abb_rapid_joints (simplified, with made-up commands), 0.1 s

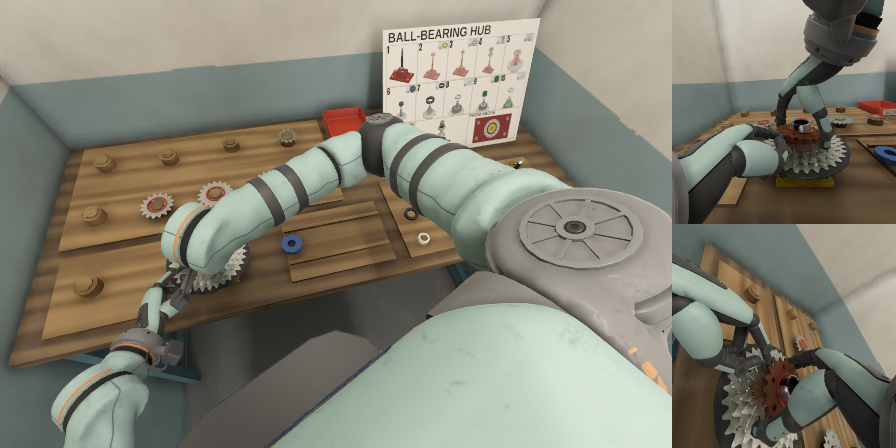R joints 66 31 -75 115 63 -107 106, 412 -5 79, 2 -14 -99, 93 35 -4, 81, tips 15 1 104, 19 100 99, 3 107 102. L joints -7 12 -26 126 31 -56 55, 370 38 58, 16 -69 -70, -98 -5 -18, 0, tips 28 -65 80, 24 -93 102, 4 -34 54. Torso joints 281. Base. Camera 94 -43 577, 41 -34 -84, -58 -81 5
T_ROB_R: MoveAbsJ [65.7,30.7,-74.9,114.8,63.2,-106.6,105.7], v10, fine, tool0;
T_ROB_R: g_MoveTo 80.6;
T_ROB_R: Set_thumb [15.0,1.1,104.1];
T_ROB_R: Set_index [19.2,99.7,98.8];
T_ROB_R: Set_middle [3.3,106.5,101.7];
T_ROB_L: MoveAbsJ [-6.6,12.1,-25.7,126.0,30.8,-56.0,55.3], v10, fine, tool0;
T_ROB_L: g_MoveTo 0.0;
T_ROB_L: Set_thumb [27.7,-65.3,79.6];
T_ROB_L: Set_index [24.2,-92.9,102.5];
T_ROB_L: Set_middle [4.5,-34.1,53.9];
Set_torso [281.4];
Set_base [0.0,0.0,0.0];

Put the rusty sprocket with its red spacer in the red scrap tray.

T_ROB_R: g_MoveTo 78.6;
T_ROB_R: Set_thumb [15.3,7.7,105.1];
T_ROB_R: Set_index [18.5,96.4,100.5];
T_ROB_R: Set_middle [3.3,101.6,103.7];
T_ROB_L: Set_thumb [27.5,-65.6,79.8];
T_ROB_L: Set_index [25.2,-92.4,102.5];
T_ROB_L: Set_middle [4.4,-34.1,53.8];
Set_base [-0.1,0.0,0.0];
